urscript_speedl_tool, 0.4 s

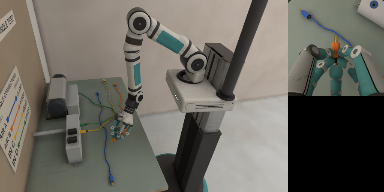R -94 811 781, -35 79 -51, -10 51 86, 18, tips 0 -20 147, 19 -6 147, 7 7 144, 12 -17 93, -9 -5 144. Base. Camera 904, 4 56 83, 100 -7 0

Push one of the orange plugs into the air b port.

speedl(in_tool([0.183, 0.047, 0.082, -0.35, 0.65, 0.85]), a=5)
rq_move(250)
set_thumb([0.000, 0.000, 0.000])
set_index([0.000, 0.000, 0.000])
set_middle([0.000, 0.000, 0.000])
set_ring([0.000, 0.000, 0.000])
set_little([0.000, 0.000, 0.000])
set_base([0.000, 0.000, 0.000])
